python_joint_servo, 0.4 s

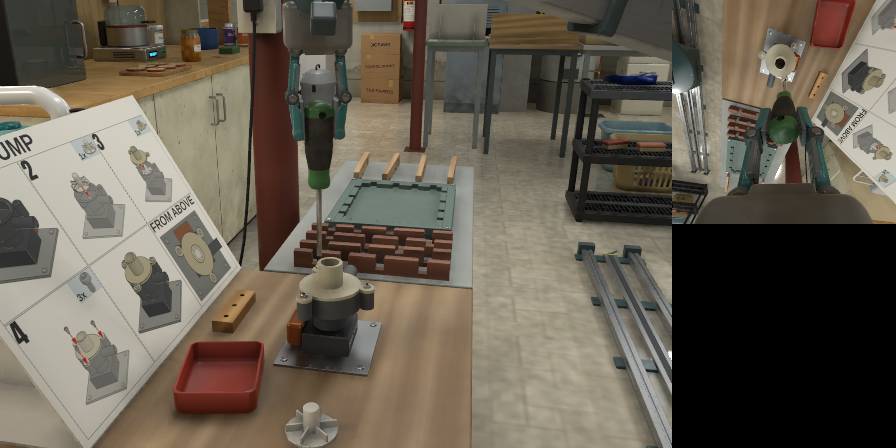R joints -23 106 224 220 0 -106 93, 848 345 262, 0 0 -100, 94 34 0, 32. Torso joints 514. Base. Camera 678 1035 407, 20 -92 -35, -98 -21 0
arm.servo_j([-0.408, 1.845, 0.224, 0.220, 0.000, -1.848, 1.631])
arm.gripper.move(0.032)
torso.move(0.514)
base.move(0.000, 0.000, 0.000)

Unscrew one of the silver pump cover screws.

arm.servo_j([-0.406, 1.843, 0.224, 0.220, -0.001, -1.845, 0.517])
arm.gripper.move(0.000)
